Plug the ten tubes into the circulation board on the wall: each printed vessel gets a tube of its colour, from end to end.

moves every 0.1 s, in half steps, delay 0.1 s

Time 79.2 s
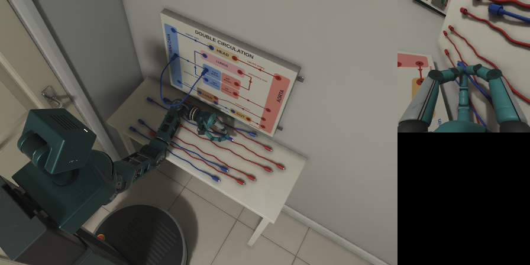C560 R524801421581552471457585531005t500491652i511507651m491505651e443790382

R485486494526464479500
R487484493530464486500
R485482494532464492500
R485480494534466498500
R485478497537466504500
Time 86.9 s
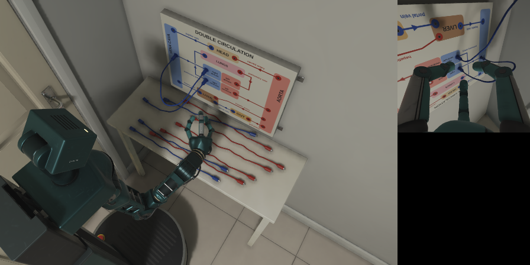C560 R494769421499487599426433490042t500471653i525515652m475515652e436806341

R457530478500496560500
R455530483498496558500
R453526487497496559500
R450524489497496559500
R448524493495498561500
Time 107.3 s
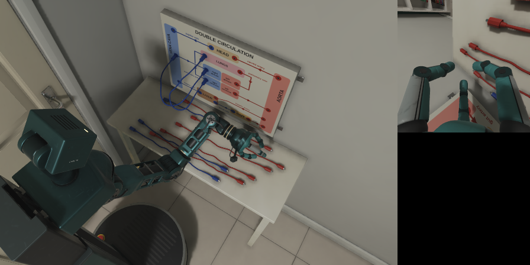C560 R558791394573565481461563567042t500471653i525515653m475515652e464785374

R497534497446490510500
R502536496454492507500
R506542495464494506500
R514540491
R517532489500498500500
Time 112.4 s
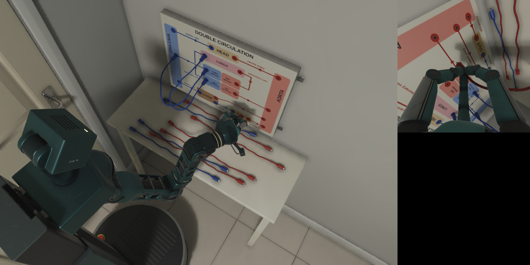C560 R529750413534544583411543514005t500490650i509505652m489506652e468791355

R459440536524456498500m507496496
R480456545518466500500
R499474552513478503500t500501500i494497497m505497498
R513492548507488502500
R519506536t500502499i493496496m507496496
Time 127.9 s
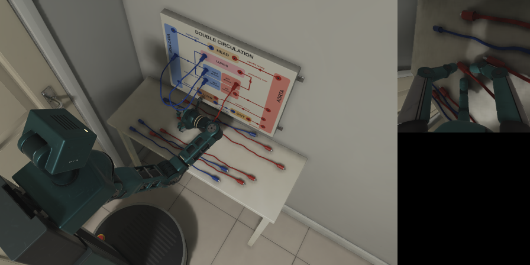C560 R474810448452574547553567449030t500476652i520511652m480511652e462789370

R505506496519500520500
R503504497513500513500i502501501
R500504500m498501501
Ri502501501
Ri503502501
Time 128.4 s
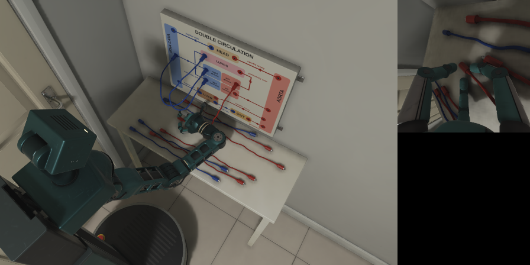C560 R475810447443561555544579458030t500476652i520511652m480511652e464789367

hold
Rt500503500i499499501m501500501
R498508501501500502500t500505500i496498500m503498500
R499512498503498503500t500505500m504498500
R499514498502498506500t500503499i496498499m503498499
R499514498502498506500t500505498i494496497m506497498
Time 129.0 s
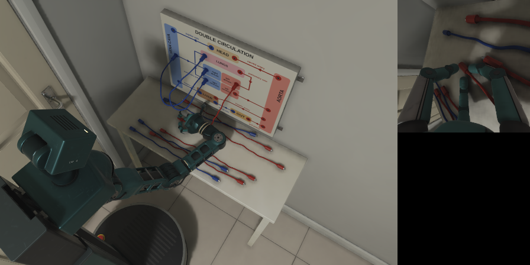C560 R475811447442559556543580459020t500481652i516509652m484509652e465788367

R499516498t500506497i493496497m506496497
R497516500t500503499i497498499m503499499
Rt500501500m502499500
Rt500501500i498499499m502499500
hold
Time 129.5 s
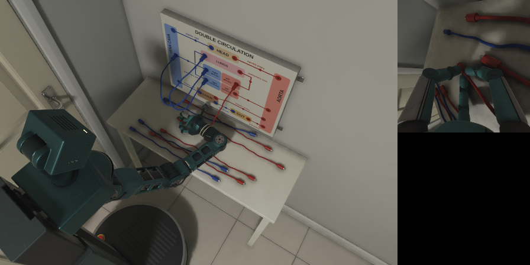C560 R475811447441558556542582461009t500486650i511506650m489506649e465788367

Rt500502499i497498499m503498499
hold
hold
Rt500501500
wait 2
R503494497i496498499
R510474490
R520456474500502497500t500501500
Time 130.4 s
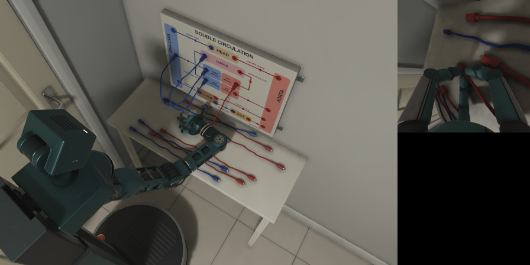C560 R475811446441558556542581460007t500488650i511506650m489506650e465788367

R523452455504506492500m504498498
R516470443507510487500
R504490461506508488500t500501500i495497498
Rm505497498
hold
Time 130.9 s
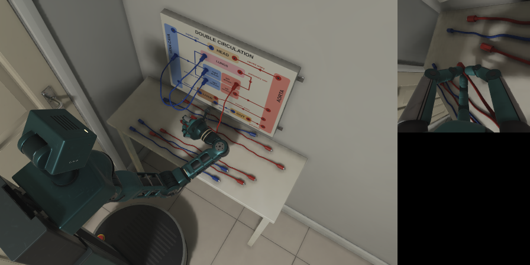C560 R480803436449561561546579460007t500489650i510506651m489506650e462793360

R500500500500500500500t500501500
hold
R501498494
R500498484502504496500t500502499
R502494470507510489500
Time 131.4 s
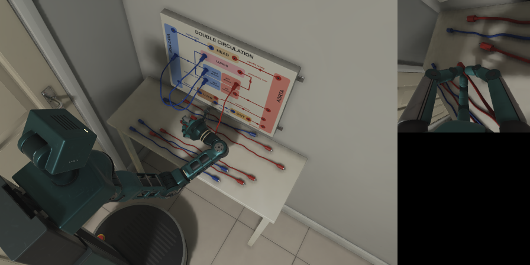C560 R480803436449561561547579460006t500490650i510506651m489506651e462793359

R505486455508516481500
R507478445508520475500t500501500
R510472446509522472500
R512466451507524471500
R510456456506524472500i494497497m506497497
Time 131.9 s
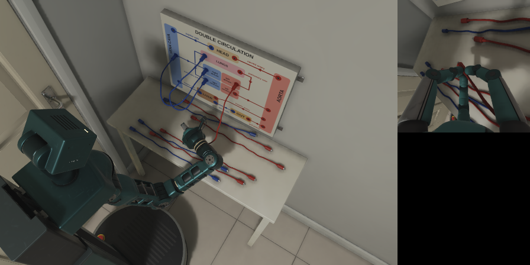C560 R482798425471564571554572457006t500490650i510506651m489506651e454800350

R513446459504524473500
R520430458504526476500t500502499
R524418460503528482500
R528408467503528487500
R527404473502528490500
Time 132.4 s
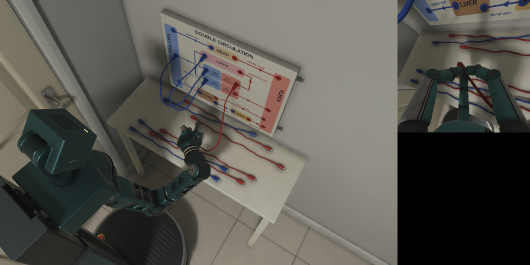C560 R488782413504564577558561446006t500490650i510506651m490506651e451802344

R526400481505526493500
R525398490505524496500
R528400500506524498500
R532402508506524498500
R535402515507526499500
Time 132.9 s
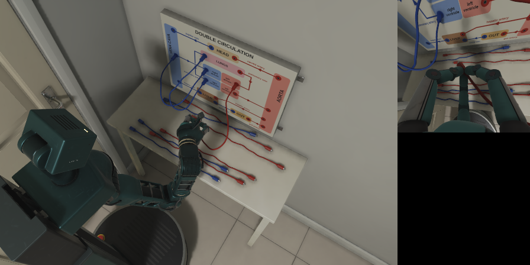C560 R496753409528560575546561435006t500490650i510506651m490506651e472790350

R539406520507528499500
R542414523509532498500
R543424524512536498500
R540434524513536500500
R541444526512536498500
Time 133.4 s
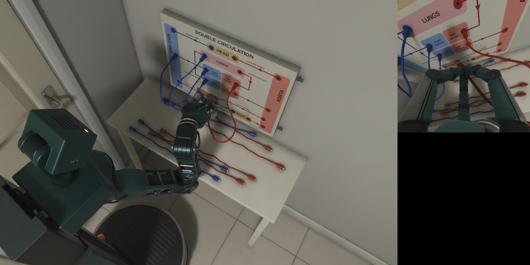C560 R507731414547555569528565430006t500490650i510506651m490506651e482777360

R541450528512536498500
R542458533510532500500
R543472540507526499500
R541486544506518498500
R531500542
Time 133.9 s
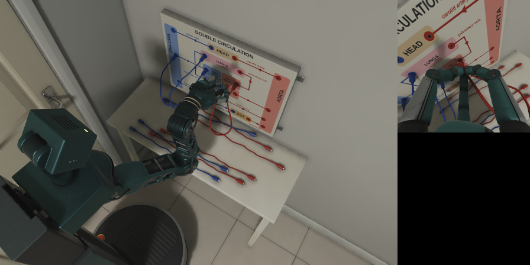C560 R519718422565549558507572431006t500490650i510506651m490506651e481769375

R522508534
hold
R503502503
hold
hold
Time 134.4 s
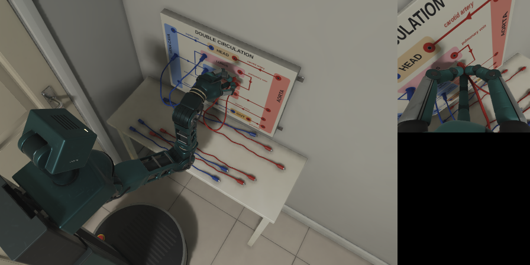C560 R524719429568548556506573431006t500490650i510506651m490506651e478770378

hold
R506500508502500499500
R511500514503502497500
R512502518505502496500
R512502518505502496500
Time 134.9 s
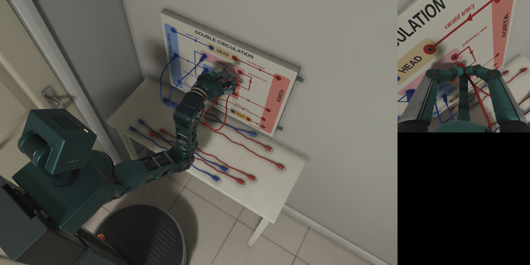C560 R525719431569546556506574433006t500490650i510506651m490506651e477771379

R511502517
R507500512
R506502511
R506500511
R506502511t500501500i495497498m505497498
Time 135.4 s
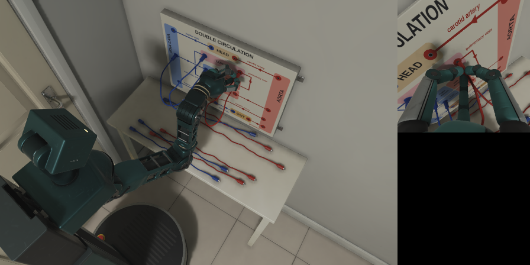C560 R528719434570544556506575434006t500490650i510506651m490506651e476771379

R507502512
R509504514
R510506515
R511506517
R512508521
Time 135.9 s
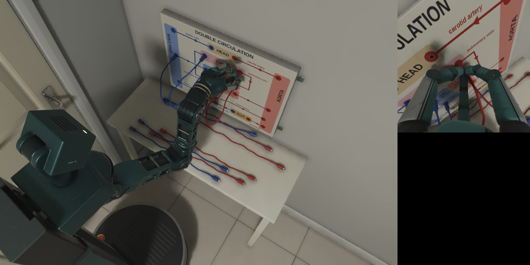C560 R528719435570544556506575434005t500491650i510506651m490506651e476771380

R513508523
R516510526
R513510523
R516512526
hold
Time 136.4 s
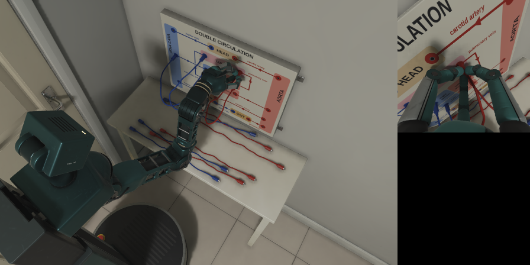C560 R529719437570544556506575434005t500491650i510506651m490506650e475771381

R515512524
R510508518
R505506509
R503504503
R499502498
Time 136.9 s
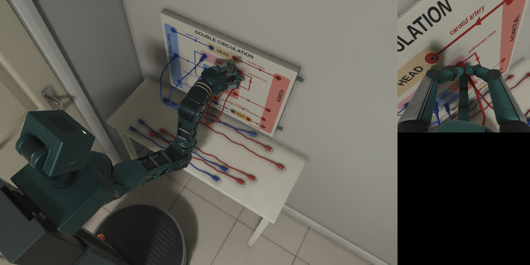C560 R529719436570544556506575434005t500491650i510506651m490506650e476770380

R499502498
R499502498
hold
Rt500502499i494496497m506497498
Rm506496497
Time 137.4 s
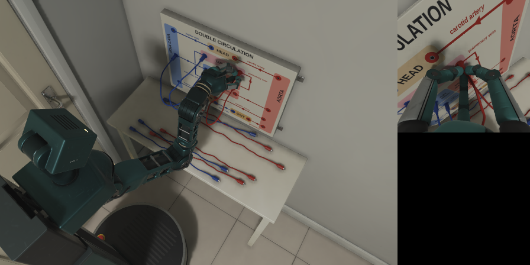C560 R529719436570544557507575434005t500490651i510506652m490506651e476771380

hold
hold
R500500500t500499500i497498498m502499498
R501500502t500492501i504502500m496502500
Rt500488502i509505501m491505501
Ri509505501m491505502
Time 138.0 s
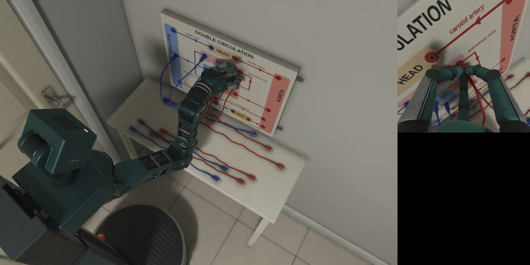C560 R529719436570544556506575434008t500488651i511506651m489506651e476770380

R499496498
R496492498
R487482497
R477474493
R464466481501500502500
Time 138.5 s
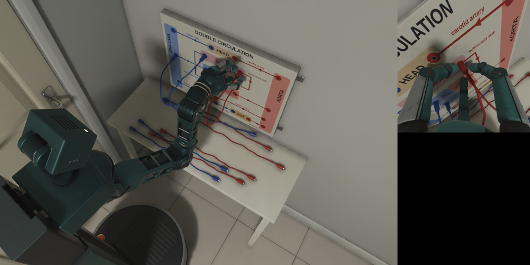C560 R527717436570544556506575434028t500478653i519511653m481511653e476768382

R452462467
R454456450493500495500
R467454437486500486500t500497500i502501500m498501500
R504464432474500475500t500493500i506503500m494504500
R541476436461500465500t500493500
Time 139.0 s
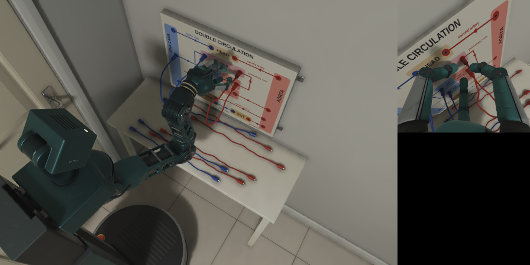C560 R517706424573542554512570429031t500476653i520512652m480512653e483759382

R561490442454502463500
R565502447453500464500
R566510449453498464500
R567518453451498465500
R567526456449498466500
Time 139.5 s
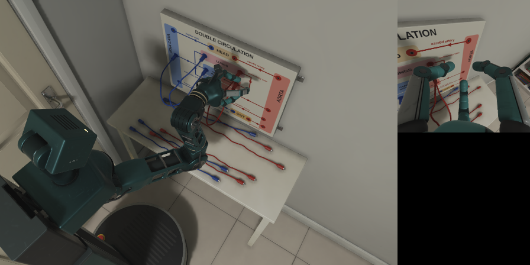C560 R534705408586534537529527408042t500470653i525515653m474515653e492757370

R565530460451498468500
R563534464451496468500
R560538466449494469500
R557540469450492471500
R554544471452492472500
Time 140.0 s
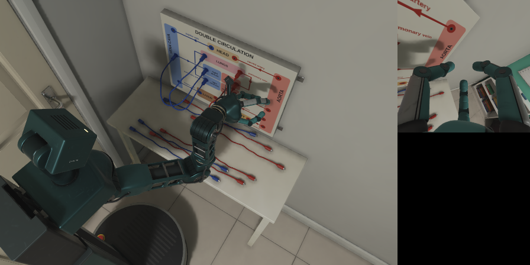C560 R550713398593523528533479408042t500470653i525515653m474515653e493761363

R549546475452492472500
R545546476452492472500
R541548477453490474500
R538548480453490474500
R533548484450490474500
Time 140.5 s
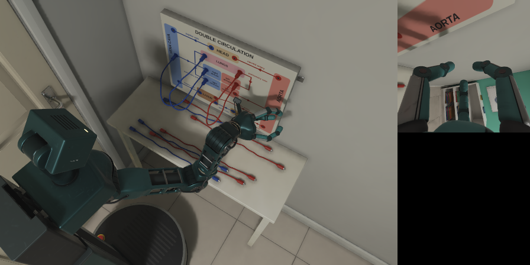C560 R564726391595511528527431434042t500470653i525515653m474515653e490770355

R528550487449490475500
R524552488447488476500
R521554491447488476500
R518554493447488476500
R515552496445486477500
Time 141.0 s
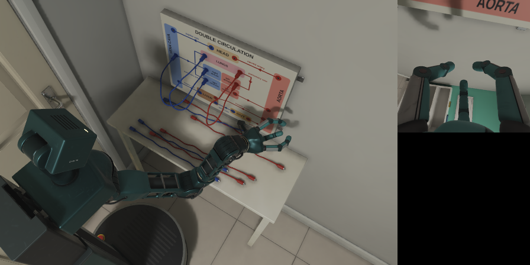C560 R571739388594504534514405472042t500470653i525515653m474515653e486776353

R513550494444486479500
R512552496444486479500
R510552497445488480500
R507548497446488482500
R506548498445486483500
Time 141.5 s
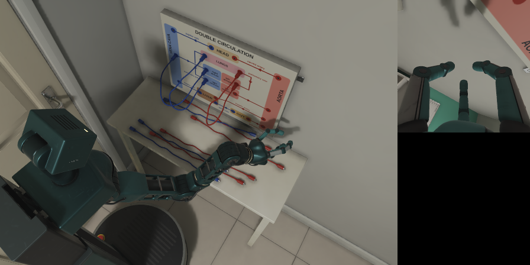C560 R575754386589506545493404528042t500470653i525515653m474515653e479783352

R506548498443486484500
R504548499443488484500
R503544500443488484500
R503544500442488485500
R503544503441488488500
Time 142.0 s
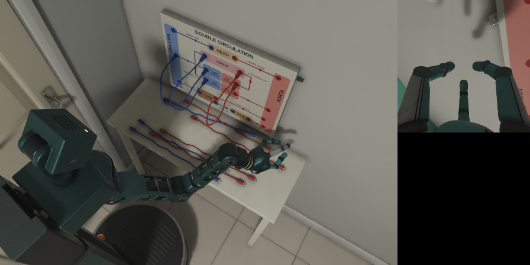C560 R576767386585518549474433570042t500470653i525515653m474515653e474787353

R500542503441488488500
R500540503443490490500
R498538504443490490500
R498538507441490491500
R496536508442490493500
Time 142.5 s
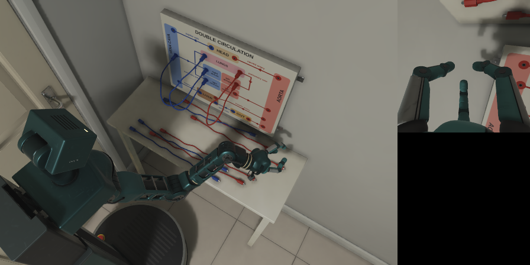C560 R576779387583536543461481590042t500470653i525515653m474515653e469790356

R496532508447492494500
R497520505466496497500
R498506501487498497500
hold
hold
